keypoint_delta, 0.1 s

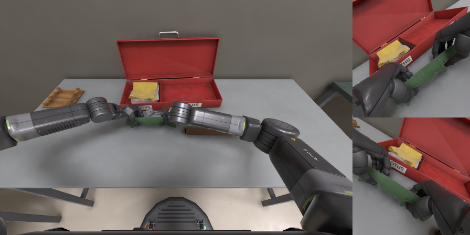R -57 520 396, -24 97 -1, -11 -2 99, 2, tips 20 41 121, 26 65 126, 5 53 122, -12 59 120, -28 57 109. L -183 520 405, 24 97 -3, -22 2 -98, 19, tips 19 -32 124, 22 -67 125, 4 -65 125, -12 -63 120, -27 -62 109. Base. Head 0 49. Camera 1396, 0 77 64, 100 0 0

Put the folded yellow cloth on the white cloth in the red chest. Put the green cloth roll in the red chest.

R500485499498499505499499496t500527486i494475491m500498499r500500500l500500500 L502486501503500514497500484t501464482i498523492m500511496r500502500l500500500 B500500500
